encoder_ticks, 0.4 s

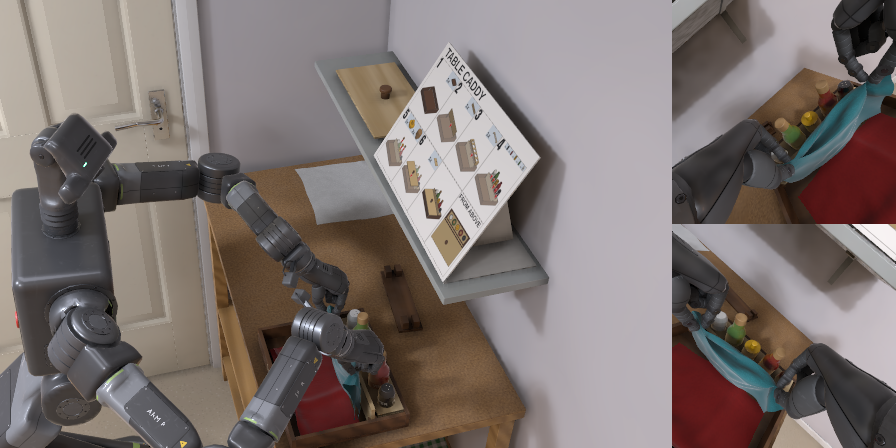R joints 61 55 -46 108 61 -76 32, 521 -245 141, -2 9 -100, 98 22 0, 0, tips 16 39 123, 17 53 123, 7 45 63, -10 43 56, -22 42 51. L joints 81 13 -79 94 -135 81 -110, 519 -68 115, -2 -8 -100, -98 20 0, 0, tips 15 -39 125, 16 -53 126, 6 -45 63, -10 -43 56, -22 -42 51. Torso joints 256. Base. Camera 142 -1325 1468, 22 73 -64, 96 -28 2
2741,2670,1526,3281,2748,1181,2414,0,16,39,123,17,53,123,7,45,63,-10,43,56,-22,42,51,2970,2191,1155,3121,513,2970,793,0,15,-39,125,16,-53,126,6,-45,63,-10,-43,56,-22,-42,51,256,0,0,2048

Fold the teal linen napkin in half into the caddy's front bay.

2707,2690,1526,3311,2734,1204,2430,1,16,47,119,18,45,120,7,45,63,-10,43,56,-21,41,52,2954,2197,1141,3141,494,2967,812,0,16,-52,120,18,-40,121,6,-45,63,-10,-43,56,-22,-42,51,256,0,0,2048
